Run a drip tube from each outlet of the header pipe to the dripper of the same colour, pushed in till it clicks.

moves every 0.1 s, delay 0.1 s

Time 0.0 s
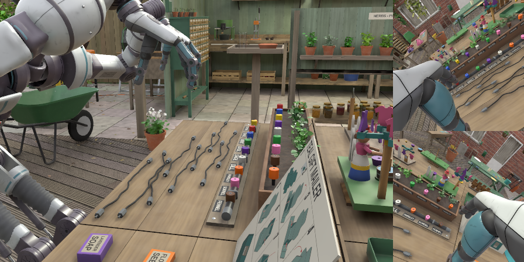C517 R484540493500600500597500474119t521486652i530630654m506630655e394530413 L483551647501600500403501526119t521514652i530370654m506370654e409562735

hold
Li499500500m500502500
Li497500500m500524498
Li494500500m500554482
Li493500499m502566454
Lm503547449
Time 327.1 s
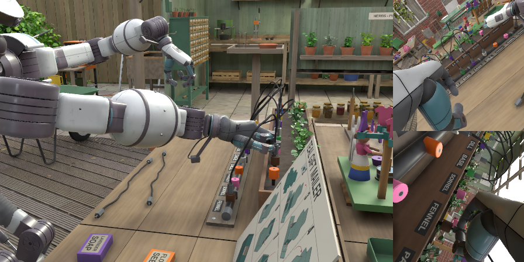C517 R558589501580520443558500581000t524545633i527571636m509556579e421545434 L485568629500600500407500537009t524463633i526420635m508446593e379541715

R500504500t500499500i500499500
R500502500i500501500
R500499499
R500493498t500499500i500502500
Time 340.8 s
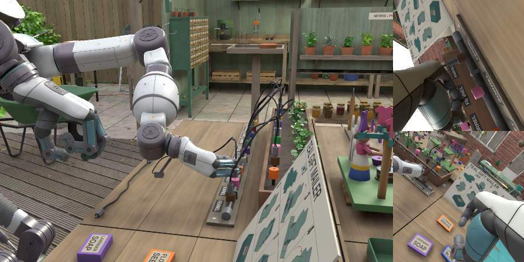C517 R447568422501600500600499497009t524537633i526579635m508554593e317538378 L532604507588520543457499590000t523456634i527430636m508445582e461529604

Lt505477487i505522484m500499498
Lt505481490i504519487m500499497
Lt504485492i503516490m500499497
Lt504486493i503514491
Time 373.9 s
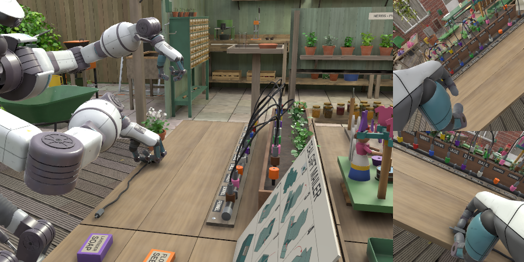C517 R459627573504598521598500480002t524541633i527572636m509554593e424580451 L473568665500600500407500537009t524463633i526420635m509446593e353551721

Rt500504499i500496498
R500498500
R500494500m500500499
R500489500
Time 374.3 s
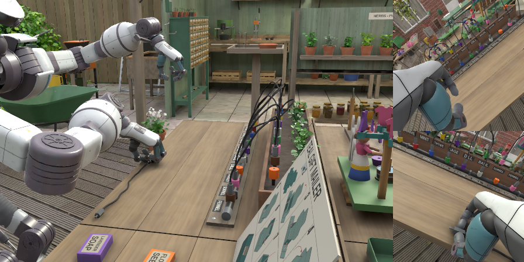C517 R459626573504598521598500480000t524542633i527571635m509554590e424580451 L473568665500600500407500537009t524463633i526420635m509446593e353551721

R500486500t501504499i501496499
R500484500t501504498i501496498m500500499e503490500
R500485500t501505498i501495498e503490500
R500488500t501506497i501494497m500500499e502493500
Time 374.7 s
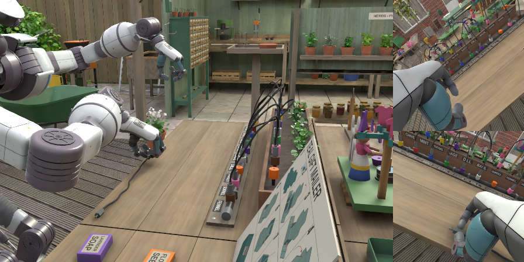C517 R459621573504598521598500480000t524542633i527570636m509554589e425577451 L473568665500600500407500537009t524463633i526420635m509446593e353551721

R500493500m500500498e502495500
Rt500507497i501493497m500500497e501498500
R500499500i501492496
Rt500508497m500500498
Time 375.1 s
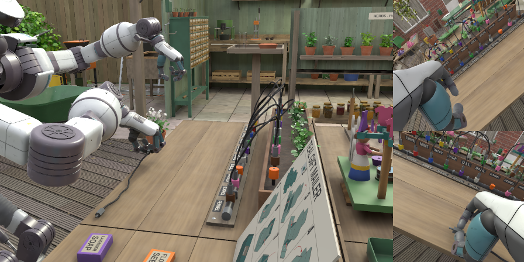C517 R459618573504598521598500480000t525543633i527570636m509554587e426575451 L473568665500600500407500537009t524463633i526420635m509446593e352551721

Rt501509496i502491495m500501498
R500499500
R500493500499499500500
R501485499497498501500t501510495i502489494m500500498
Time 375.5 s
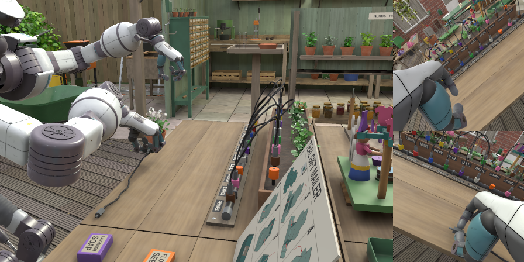C517 R459617573504598521598500481000t525543633i527570636m509555584e426575451 L473568665500600500407500537009t524463633i526420635m509446593e353551721

R504473496493496501500e509473504
R510464493488494502500t501511495i502488494m500500498e512460506
R518463489484491502500t501512495e512454508
R525468486482490503500i502487493m500500499e510456508
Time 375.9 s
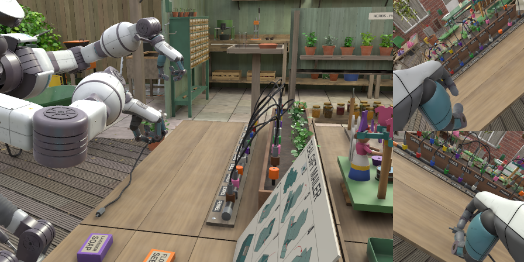C517 R463604569501600505599499490000t525543633i527570636m509555582e430560454 L473568665500600500407500537009t524463633i526420635m509446593e353551721

R530477484481489502500t501513494m500500499e507460506
R532483484481489501500i503486492m500500498e506463509
R532488484480488500500t502514493m500500499e505467510
R531492485479488499500i503485491e504471510
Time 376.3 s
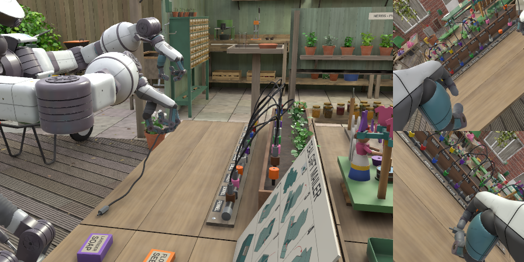C517 R476596562501597476600500507000t524543633i528570636m509555580e433544458 L473568665500600500407500537009t524463633i526420635m509446593e353551721

R531494485480488497500t502515493m500500501e503472511
R530497485480488496500t502516492i503484490m500500502
R530499485480488496500
R530500485480488495500m500500502
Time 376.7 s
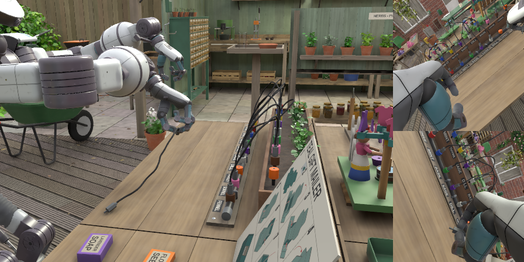C517 R490594554512585450597500524000t525543633i527570636m509555582e434534462 L473568665500600500407500537009t524463633i526420635m509446593e352551721

R530501485481488494500t502517491i504483489e501481509
R529502485481488493500
R529503484481488492500
R530504483481488491500t502519490i504482488
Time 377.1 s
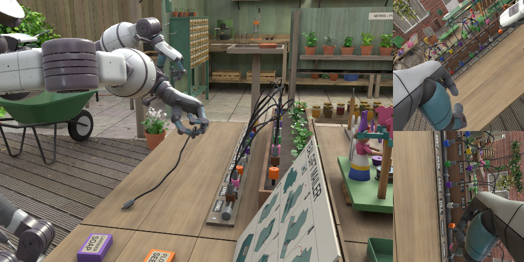C517 R504593547530566431591500540000t525543633i527570636m509555583e434527466 L473568665500600500407500537009t524463633i526420635m509446593e353551721

R532505482482488491500e499490502
R532507482483488490500i504481487m500500499e499492501
R534508480484488490500e499496499
R535511479485488490500t502520489i504480486e500505497
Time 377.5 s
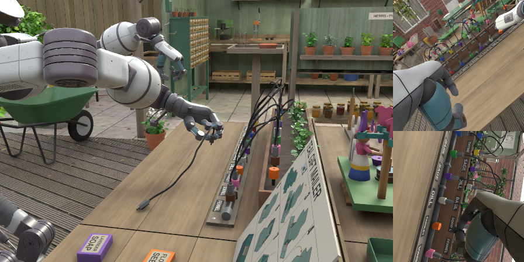C517 R519595539550541424583500555000t525543633i528570636m509555583e434524467 L473568665500600500407500537009t524463633i526420635m509446593e352551721

R536513479487490490500e500521490
R533519480489491491500t503521488i504479485e500537485
R527521483493494494500e498539483
R519521487497496497500
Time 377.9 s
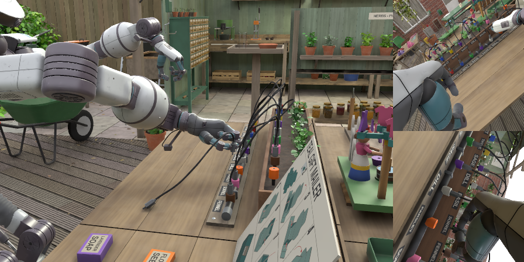C517 R533599532562522425577500564000t525544633i527570636m509555582e434532464 L473568665500600500407500537009t524463633i526420635m509446593e352551721

R510517493t503523487i505477484m500500499
R504511498
R501506500m500500499
Rt503520489i505479486m500501498
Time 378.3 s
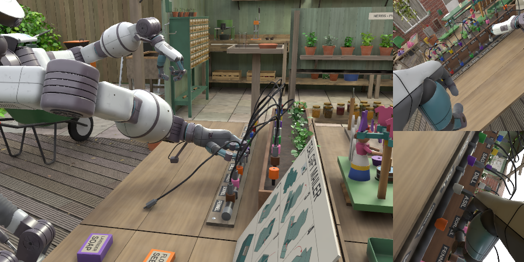C517 R537605529564520426575500566000t525544633i527570636m509555581e434541462 L473568665500600500407500537009t524463633i526420635m509446593e353551721

R500501500t502516492i504483489m500500497
Rt501514494i503486491m500501497
hold
hold
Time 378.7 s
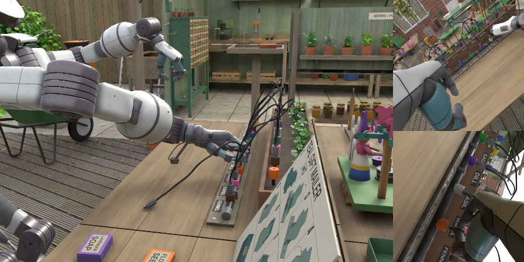C517 R537606529565521426575500566000t524543633i527570636m509556578e434541462 L473568665500600500407500537009t524463633i526420635m509446593e353551721

hold
hold
hold
hold
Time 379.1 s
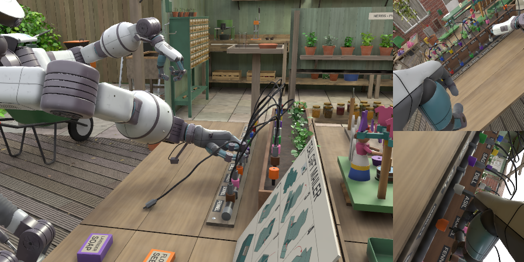C517 R537606529565521426575500566000t524543633i527570636m509556578e434541462 L473568665500600500407500537009t524463633i526420635m509446593e353551721

hold
hold
hold
hold
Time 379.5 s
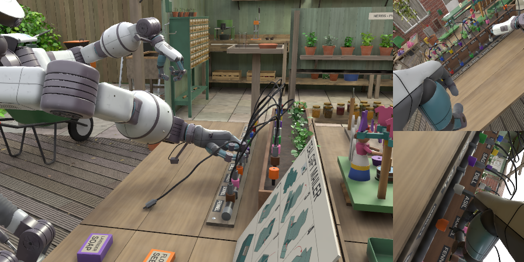C517 R537606529565521426575500566000t524543633i527570636m509556578e434541462 L473568665500600500407500537009t524463633i526420635m509446593e353551721

hold
hold
R499501501
hold
R499503501
